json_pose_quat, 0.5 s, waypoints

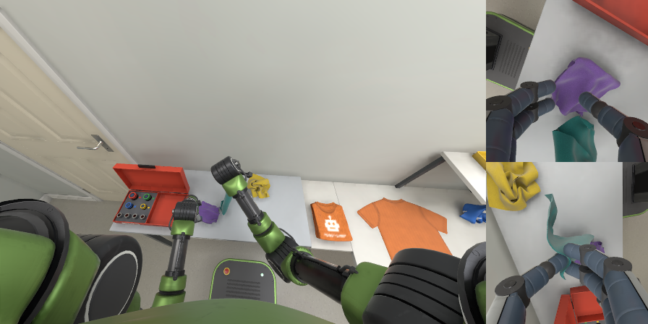R 461 82 271, 0 0 -100, -100 8 0, 0, tips 0 -8 145, 12 5 147, -12 3 146. L 357 259 122, 0 -1 -100, 93 37 0, 26, tips 0 22 145, 12 -21 146, -12 -21 146. Base. Camera 105 8 941, 59 5 -81, 8 -100 0
{"right": {"position": [0.461, 0.082, 0.271], "rotation": [0.003, 0.677, -0.736, 0.000], "gripper": 0.000, "thumb": [0.000, -0.008, 0.145], "index": [0.012, 0.005, 0.147], "middle": [-0.012, 0.003, 0.146]}, "left": {"position": [0.357, 0.259, 0.122], "rotation": [0.003, 0.562, 0.827, -0.003], "gripper": 0.026, "thumb": [0.000, 0.022, 0.145], "index": [0.012, -0.021, 0.146], "middle": [-0.012, -0.021, 0.146]}, "base": [0.000, 0.000, 0.000]}

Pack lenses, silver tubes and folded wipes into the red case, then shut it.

{"right": {"position": [0.460, 0.089, 0.276], "rotation": [0.004, 0.676, -0.737, 0.000], "thumb": [0.000, 0.013, 0.134], "index": [0.012, -0.013, 0.138], "middle": [-0.012, -0.013, 0.138]}, "left": {"position": [0.358, 0.259, 0.123], "rotation": [0.000, 0.560, 0.828, -0.004]}}
